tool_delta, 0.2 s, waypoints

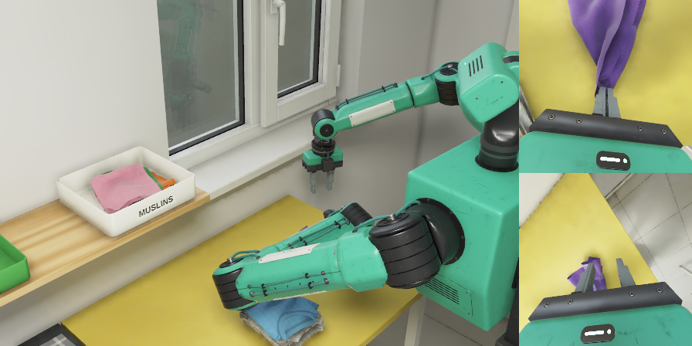R 183 987 1662, 0 100 0, 95 0 32, 40. L 216 1095 1395, -11 96 25, 92 1 40, 2. Base. Camera 1907, 0 49 87, 100 0 0

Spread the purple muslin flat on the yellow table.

R462456520500500500500 L500500500500500500502 B500500500
